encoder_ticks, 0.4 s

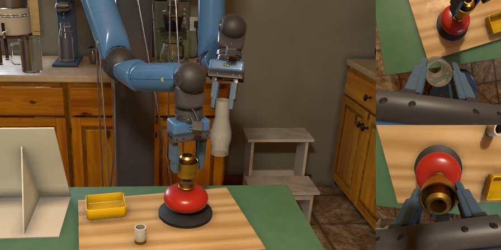R joints -14 28 74 0 -102 -165, 586 -94 152, 0 0 -100, -3 -100 0, 57. L joints -16 3 126 10 -103 162, 473 62 256, 36 -28 -89, -62 -79 0, 39. Torso joints 845. Base. Camera 1519 -536 643, -85 40 -35, 42 91 3
1894,2364,2894,2047,886,171,57,1863,2077,3478,2164,880,3896,39,845,0,0,2048

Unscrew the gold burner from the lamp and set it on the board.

1921,2255,3107,2048,799,185,47,1862,2076,3479,2163,879,3897,30,845,0,0,2048
